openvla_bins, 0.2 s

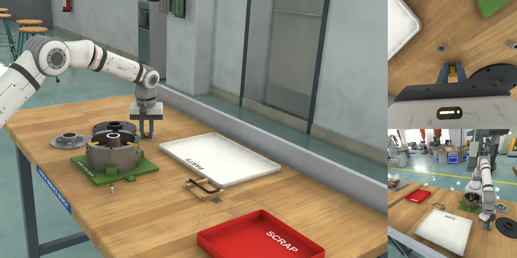R -167 21 1551, -5 86 50, -100 0 -9, 19. Camera 580, 4 -94 -35

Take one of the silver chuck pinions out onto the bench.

128 119 125 128 128 128 60
